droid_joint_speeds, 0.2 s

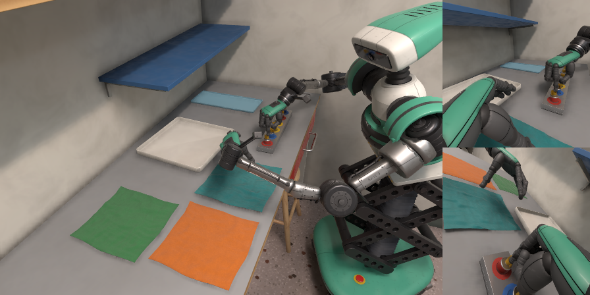R joints 34 62 -24 136 51 -60 31, 480 -138 72, 16 20 -97, 87 43 23, 0, tips 21 44 80, 17 48 124, 6 44 74, -10 40 66, -22 39 59. L joints 65 17 -23 68 96 -88 -27, 579 34 115, -40 -54 -74, -45 82 -35, 96, tips 15 12 123, 21 -106 124, 4 -106 125, -12 -107 122, -28 -104 102. Torso joints 151. Base. Camera 582 979 760, 7 -82 -56, -100 -5 -5

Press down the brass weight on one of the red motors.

[0.07, 0.01, 0.04, 0.03, 0.07, -0.07, 0.01, 1.00, 0.000, 0.000, 0.000, 0.000, 0.000, 0.000, 0.000, 0.000, 0.000, 0.000, 0.000, 0.000, 0.000, 0.000, 0.000, -0.01, 0.01, 0.00, 0.03, 0.00, 0.00, 0.01, 0.00, 0.000, 0.000, 0.000, 0.000, 0.000, 0.000, 0.000, 0.000, 0.000, 0.000, 0.000, 0.000, 0.000, 0.000, 0.000, 0.000, 0.000, 0.000, 0.00]
